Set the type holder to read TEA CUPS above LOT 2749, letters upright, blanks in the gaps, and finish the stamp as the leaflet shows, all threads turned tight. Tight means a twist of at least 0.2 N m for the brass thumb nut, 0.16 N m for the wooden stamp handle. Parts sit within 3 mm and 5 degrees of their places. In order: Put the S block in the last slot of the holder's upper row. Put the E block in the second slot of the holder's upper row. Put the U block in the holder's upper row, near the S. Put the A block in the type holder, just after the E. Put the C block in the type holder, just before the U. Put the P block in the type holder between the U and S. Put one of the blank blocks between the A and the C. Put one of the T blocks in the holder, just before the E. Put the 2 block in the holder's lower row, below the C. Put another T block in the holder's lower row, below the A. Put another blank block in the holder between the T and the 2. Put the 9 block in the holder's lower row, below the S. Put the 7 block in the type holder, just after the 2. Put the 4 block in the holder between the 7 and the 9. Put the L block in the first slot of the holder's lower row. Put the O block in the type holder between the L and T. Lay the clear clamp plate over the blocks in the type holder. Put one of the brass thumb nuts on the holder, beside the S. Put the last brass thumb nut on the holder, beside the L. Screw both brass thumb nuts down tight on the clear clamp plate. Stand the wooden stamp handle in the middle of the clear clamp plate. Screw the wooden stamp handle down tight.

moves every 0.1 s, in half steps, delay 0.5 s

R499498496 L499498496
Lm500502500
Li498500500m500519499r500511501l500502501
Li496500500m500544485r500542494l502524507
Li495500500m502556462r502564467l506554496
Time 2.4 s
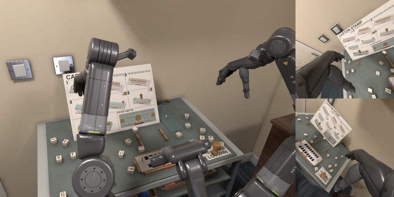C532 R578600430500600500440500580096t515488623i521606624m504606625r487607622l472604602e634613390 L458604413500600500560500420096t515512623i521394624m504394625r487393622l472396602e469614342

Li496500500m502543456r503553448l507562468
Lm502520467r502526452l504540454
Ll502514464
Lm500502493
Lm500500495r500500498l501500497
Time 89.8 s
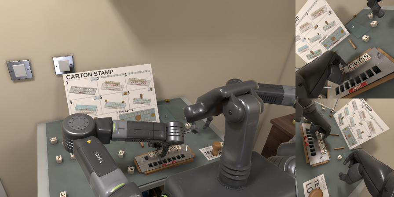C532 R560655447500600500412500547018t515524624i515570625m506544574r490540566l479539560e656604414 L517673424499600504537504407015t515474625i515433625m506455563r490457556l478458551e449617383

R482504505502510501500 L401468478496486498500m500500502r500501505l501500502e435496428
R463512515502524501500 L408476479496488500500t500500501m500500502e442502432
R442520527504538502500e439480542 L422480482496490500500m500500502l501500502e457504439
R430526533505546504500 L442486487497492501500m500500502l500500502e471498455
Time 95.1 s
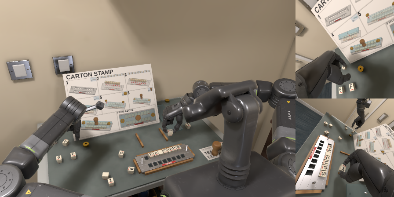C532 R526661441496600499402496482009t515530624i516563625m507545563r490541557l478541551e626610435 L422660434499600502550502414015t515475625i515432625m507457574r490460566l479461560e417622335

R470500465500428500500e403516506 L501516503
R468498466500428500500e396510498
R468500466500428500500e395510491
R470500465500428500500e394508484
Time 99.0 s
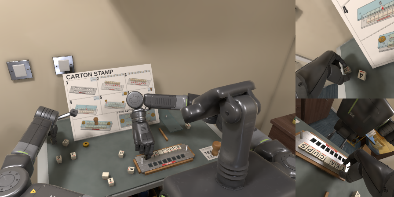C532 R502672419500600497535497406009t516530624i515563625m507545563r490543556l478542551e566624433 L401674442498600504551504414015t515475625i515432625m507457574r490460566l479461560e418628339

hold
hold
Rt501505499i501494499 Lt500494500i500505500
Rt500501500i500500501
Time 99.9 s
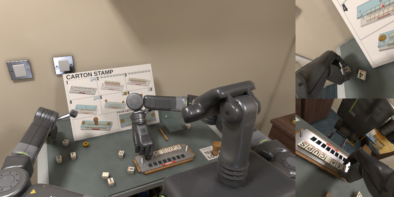C532 R502673419500600497535497406010t516530624i515564626m507545563r490543556l478542551e566625433 L400675441498600504551504414010t515471625i515435626m507457574r490460566l479461560e418628339

Ri500502500m500499505r500500503l500499501 Lt501489496i501510496m500500497r500500497l501500497
Rt500499500m500498507r500500504l501498505 L503490499t501488496i502512496e501492503
R504498497m500499508r500499504l500498504 L504478497t501488496m500500497r500500497e501488503
R504492497m500500506r500498506l501498504 L508458497502502501500m500500497r500500497l501500497e501482503
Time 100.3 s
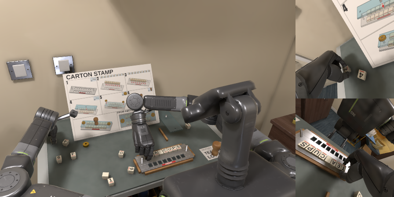C532 R502674419500600497535497406013t515528624i515566625m507545563r490543556l478542551e566625433 L400675442498600504551504414006t515468625i516437626m507457574r490460566l479461560e418628339

R503482499m500500505r500499504l500499505 L515438496500504500500m500500497
R509464504500504500500m500500502r500499502 L543434490500516500500m500500497r500500497
R518446513500512500500m500500502r500500502e517470506 L584454483499532502500m500500497r500500497l500500498
R536446536500530500500e549468518 L614476476499544502500
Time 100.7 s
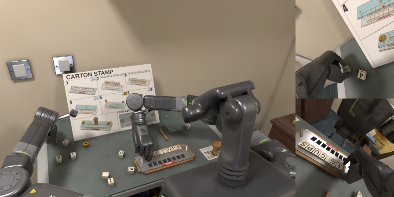C532 R502674419500600497535497406015t515526624i515568625m507543569r490543560l479540554e566625433 L400673442498600504551504414005t515467624i516438625m507457571r490460563l479461557e418627339

R562464564500550500500e588482530 L626488475500550500500m500500497r500499497l500500498
R581484584500564500500r500499501e616496532 L628496476500550500500
R586492592500570500500e624504525 L630500477498550499500
R586496592498570499500r500499501e618502514 L629500474499550497500m500499498r499499499l500499499
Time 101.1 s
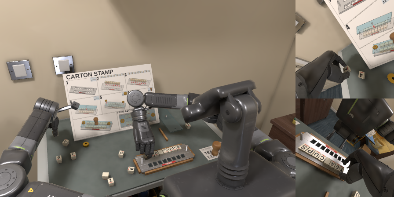C532 R504667420500600497531497405015t515526624i515568625m507543573r490541564l478539559e568621434 L409662440498600504541505409005t515467624i516438625m507456568r490460560l479461554e418623336

R584496588498568499500e612502504 L627500473499550497500
R582496587500568500500e607502495 L625498472501550498500
R586498589500570500500e601504489 L627500473498550499500t502488497r500498499l500499499
R586496589500570500500e596502482 L628498476498550499500
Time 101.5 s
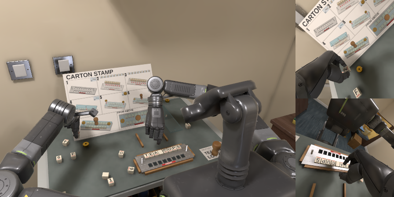C532 R516662434499600497495497400015t515526624i515568625m507543574r490541565l478539559e584619439 L433661435499600505510505401005t515467624i516438625m507456565r491460557l479461553e417623333

R585498586500568500500e583502481 L630500475498550499500
R576504577500560500500e567504482 L629500474501550498500
R559510562500548500500e547508485 L623498476501550498500
R538516541500532500500e529508490 L624500474499550497500
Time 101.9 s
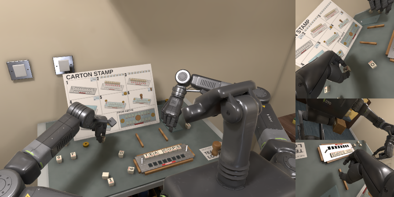C532 R536662456498600497441496420015t515526624i515568625m507543574r490540566l478539559e614619439 L462661429501600505470505405005t515467624i516438625m507455563r490459557l478459552e417623335

R516520517502514501500 L622498473498550499500
R504518502 L622500473500550500500
L621502475501548498500e547502581
L602514479501540498500e544506569
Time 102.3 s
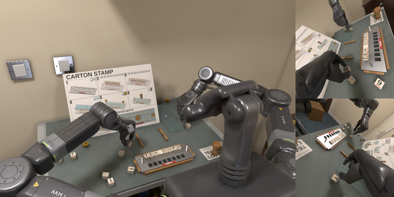C532 R552663472496600498412496453015t515526624i515568625m507543574r490540566l478539559e629621436 L490662424502600504437504423005t516467625i516438625m507455563r490457556l478459551e421623346

L571532483500528500500
L539540488498516499500
L513532495
L502520496
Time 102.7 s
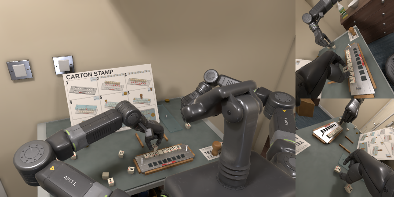C532 R554667475496600498409495459015t515526624i515568625m507543574r490540566l478539559e631622435 L516662419503600502413504450005t516467625i516438625m507455563r490457556l478459551e429623363

hold
hold
L498498499
hold
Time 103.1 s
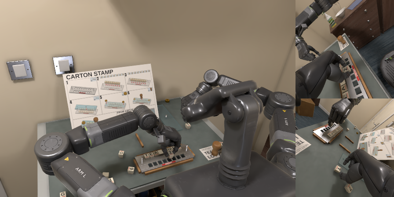C532 R554667475496600498409496459015t515526624i515568625m507543574r490540566l478539559e631622435 L526669417504600501407504463005t516467625i516438625m507455563r490457556l478459551e434627371

hold
hold
R497498496 L496498498
R495498496
hold
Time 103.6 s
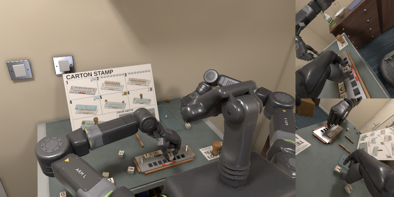C532 R554667475496600498409496459015t515526624i515568625m507543574r490540566l478539559e631622435 L526671417504600501407504463005t516467625i516438625m507455563r490457556l478459551e434627370

hold
hold
R501500498 L499500497503500499500
R500504496
R501508494 L497500496501502498500
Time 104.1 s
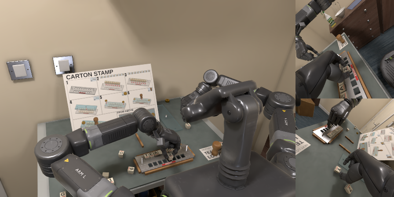C532 R554667475496600498409496459015t515526624i515568625m507543574r490540566l478539559e631622435 L526671417504600501407504463005t516467625i516438625m507455563r490457556l478459551e434627370

R501508494 L497500496501502498500
R501508494500502500500
R500508496 L499498497501500498500
R500510496 L499498497
R500510496 L499500497
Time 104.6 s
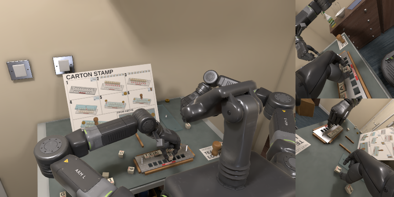C532 R554668474496600498409496459015t515526624i515568625m507543574r490540566l478539559e631623435 L526671417505600502407505463005t516467625i516438625m507455563r490457556l478459551e433628370

R500508496
R499508497 L499500497
R499508497
R499510497 L499500497
